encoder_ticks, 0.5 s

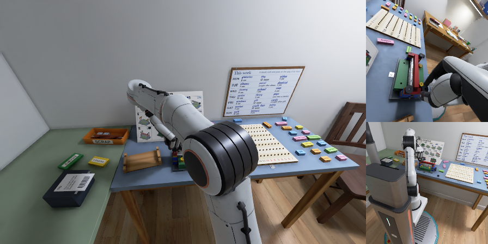R joints -27 18 80 -79 145 84, 519 134 122, 1 1 -100, -45 -89 -1, 7, tips 22 47 177, 22 87 178, 10 64 89, -14 60 80, -31 60 73. Torso joints 290. Base. Camera 30 148 577, 84 -9 -54, -11 -99 0
1735,2258,2953,1145,3695,3005,7,22,47,177,22,87,178,10,64,89,-14,60,80,-31,60,73,290,0,0,2048

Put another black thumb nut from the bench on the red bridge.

1735,2262,2963,1163,3674,3026,0,22,59,173,24,75,174,10,64,89,-15,60,80,-31,60,72,290,0,0,2048
